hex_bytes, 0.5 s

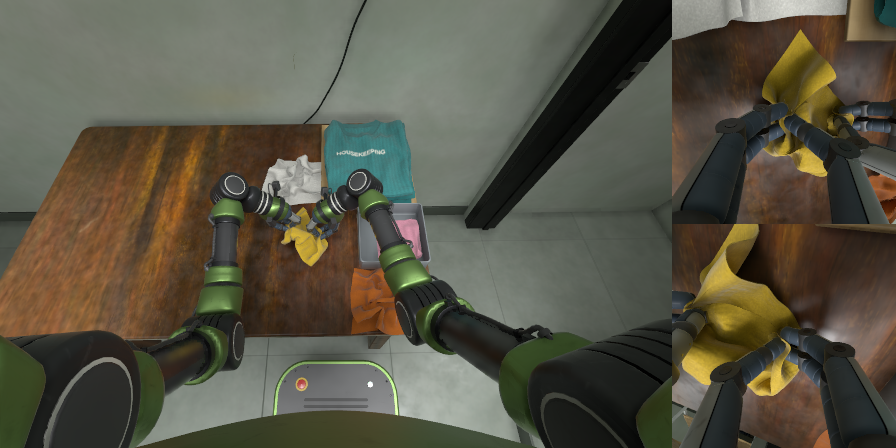R -49 829 441, -26 97 -4, 93 26 26, 0, tips 0 -7 146, 12 5 147, -12 4 148. L -142 807 458, 21 97 14, 97 -19 -12, 0, tips 0 9 146, 12 -4 147, -12 -5 147. Base. Head 0 60. Camera 859, 0 87 50, 100 0 0

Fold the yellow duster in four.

7FF81C8767F77FE7ECFFF8008008008008008008008008008017E78007A485871DFFF800800800800800800800800800800800800800800
